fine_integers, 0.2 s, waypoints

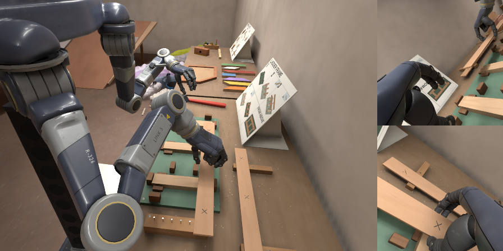R 429 -65 104, 0 7 -100, 100 -1 0, 40, tips 15 19 124, 24 74 125, 7 74 125, -10 43 56, -22 42 51. L 324 363 152, 42 -43 -80, -56 57 -60, 57, tips 15 -11 124, 24 -83 126, 6 -83 126, -10 -40 66, -22 -39 59. Base. Camera 408 -583 573, -7 83 -55, 99 10 3
42934,-6533,10448,-21947,-21783,-835,4018,1526,1858,12417,2358,7373,12549,655,7379,12521,-990,4310,5585,-2188,4214,5065,32392,36327,15223,-10560,25623,-8547,5733,1499,-1073,12427,2397,-8295,12557,643,-8317,12559,-1005,-4014,6564,-2177,-3943,5928,0,0,0

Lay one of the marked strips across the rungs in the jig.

39981,-3430,10199,-21925,-21777,-780,2532,1609,3303,12145,2282,6602,12427,631,6618,12329,-1002,4333,5575,-2154,4215,5056,32397,36341,15212,-10563,25620,-8553,5770,1494,-1083,12428,2391,-8341,12552,640,-8331,12561,-1007,-4019,6579,-2097,-3887,5953,2,-5,-1
